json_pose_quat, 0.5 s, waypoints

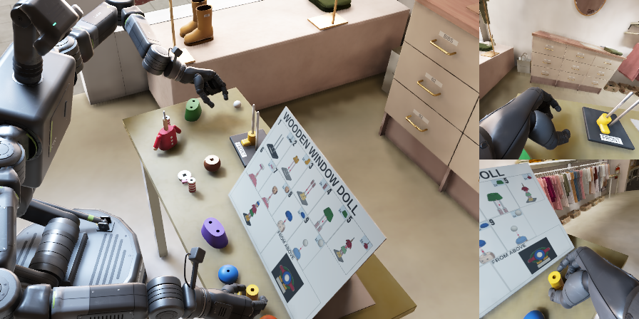R 660 -393 30, 38 66 -65, 87 -50 0, 22, tips 15 21 124, 15 73 125, 6 43 74, -10 40 66, -21 39 60. L 538 245 82, 54 -54 -64, -71 -71 0, 25, tips 15 -19 124, 15 -75 126, 7 -44 74, -10 -40 66, -22 -39 59. Base. Camera 647 -947 982, -2 72 -70, 100 4 1
{"right": {"position": [0.660, -0.393, 0.030], "rotation": [0.213, -0.785, -0.455, -0.364], "gripper": 0.022, "thumb": [0.015, 0.021, 0.124], "index": [0.015, 0.073, 0.125], "middle": [0.006, 0.043, 0.074], "ring": [-0.010, 0.040, 0.066], "little": [-0.021, 0.039, 0.060]}, "left": {"position": [0.538, 0.245, 0.082], "rotation": [0.161, 0.837, -0.346, 0.392], "gripper": 0.025, "thumb": [0.015, -0.019, 0.124], "index": [0.015, -0.075, 0.126], "middle": [0.007, -0.044, 0.074], "ring": [-0.010, -0.040, 0.066], "little": [-0.022, -0.039, 0.059]}, "base": [0.000, 0.000, 0.000]}

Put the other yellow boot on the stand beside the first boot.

{"right": {"position": [0.660, -0.393, 0.029], "gripper": 0.012, "thumb": [0.015, 0.028, 0.124], "index": [0.015, 0.066, 0.125], "middle": [0.006, 0.043, 0.073]}, "left": {"little": [-0.021, -0.039, 0.059]}}
